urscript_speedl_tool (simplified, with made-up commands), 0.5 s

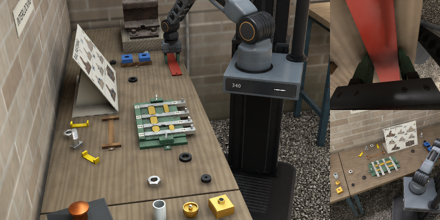R -3 860 2053, 0 100 0, 99 0 14, 50. Base. Camera 874, -2 49 87, 100 4 0

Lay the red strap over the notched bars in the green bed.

speedl(in_tool([-0.007, -0.002, -0.107, 0.00, 0.00, 0.02]), a=5)
rq_move(147)
set_base([0.000, 0.000, 0.000])
